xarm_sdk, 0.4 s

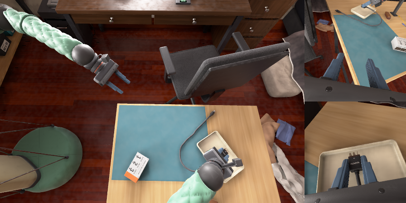R 713 -1011 807, 67 -25 -70, -35 -94 0, 25. L 683 -479 905, 9 -84 -53, -99 -10 0, 48. Camera 495 -778 1536, 30 22 -93, 58 -81 0
right.set_servo_cartesian([713.1, -1010.9, 807.2, -179.7, -45.9, -20.5])
right.set_gripper_position(192)
left.set_servo_cartesian([683.4, -478.9, 905.4, 179.9, -58.1, -83.9])
left.set_gripper_position(370)

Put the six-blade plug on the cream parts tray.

right.set_servo_cartesian([713.2, -1010.4, 783.6, -180.3, -46.0, -19.6])
right.set_gripper_position(0)
left.set_servo_cartesian([683.4, -478.7, 905.5, 179.9, -58.1, -83.9])
